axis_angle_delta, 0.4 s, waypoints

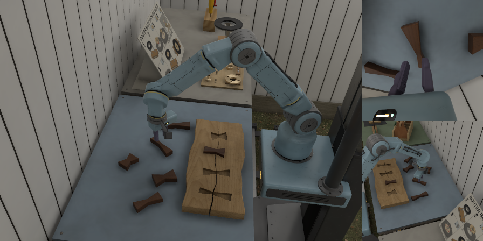R 591 140 55, 0 0 -100, 68 73 0, 28. Camera 388 1124 970, 9 -76 -64, -99 -14 3

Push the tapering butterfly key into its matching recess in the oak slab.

position: -0.1 0.0 -3.0; rotation: 0.05 -0.41 0.91 0.1
